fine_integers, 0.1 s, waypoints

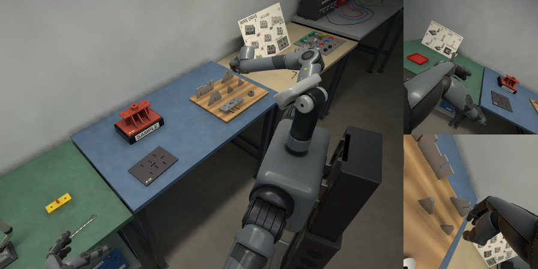R 489 -734 113, -16 -48 -86, 95 -30 -1, 24, tips 17 26 124, 25 67 124, 6 67 124, -13 40 67. L 459 483 307, 12 -85 -50, -98 -19 9, 96, tips 17 13 122, 29 -106 123, 6 -107 125, -18 -107 121. Base. Camera 49 585 954, 34 -62 -70, -90 -44 -4
48924,-73393,11349,22305,16392,-6160,2449,1680,2628,12383,2538,6732,12429,560,6721,12442,-1308,3991,6662,45907,48348,30667,17764,-13829,9281,9600,1687,1266,12195,2906,-10599,12349,560,-10690,12459,-1799,-10703,12099,0,0,0

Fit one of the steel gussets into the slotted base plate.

47983,-73850,11446,22705,16083,-6193,2527,1725,2627,12301,2528,6737,12405,560,6735,12448,-1309,3992,6694,45845,48335,30666,17614,-13799,9365,9600,1683,1262,12196,2905,-10595,12350,560,-10686,12460,-1800,-10704,12098,1,0,4
